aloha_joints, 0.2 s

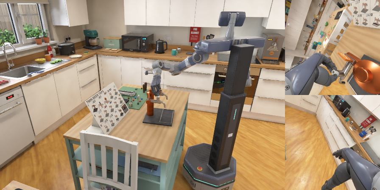R joints 95 24 -43 122 46 -105 -24, 330 -405 255, 0 0 -100, 100 0 0, 96, tips 15 -12 123, 21 106 124, 4 106 125, -13 107 122, -28 104 102. L joints 24 57 74 101 -85 -76 9, 60 592 248, -28 -22 -94, 66 -75 -2, 8, tips 15 -34 124, 24 -56 125, 6 -56 125, -10 -43 56, -22 -42 51. Torso joints 688. Base. Camera -1194 1184 877, 85 -32 -42, -35 -94 0
[0.427, 0.986, 1.296, 1.755, -1.490, -1.323, 0.153, 0.08, 0.015, -0.034, 0.124, 0.024, -0.056, 0.125, 0.006, -0.056, 0.125, -0.010, -0.043, 0.056, -0.022, -0.042, 0.051, 1.652, 0.420, -0.751, 2.137, 0.799, -1.838, -0.416, 1.00, 0.015, -0.012, 0.123, 0.021, 0.106, 0.124, 0.004, 0.106, 0.125, -0.013, 0.107, 0.122, -0.028, 0.104, 0.102, 0.688, 0.000, 0.000, 0.000]

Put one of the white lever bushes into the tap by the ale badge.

[0.430, 0.986, 1.296, 1.749, -1.489, -1.321, 0.157, 0.00, 0.015, -0.044, 0.121, 0.023, -0.051, 0.124, 0.006, -0.051, 0.123, -0.010, -0.043, 0.056, -0.021, -0.042, 0.051, 1.652, 0.420, -0.751, 2.137, 0.799, -1.838, -0.416, 1.00, 0.015, -0.012, 0.123, 0.021, 0.106, 0.124, 0.004, 0.106, 0.125, -0.013, 0.107, 0.122, -0.028, 0.104, 0.102, 0.688, 0.000, 0.000, 0.000]
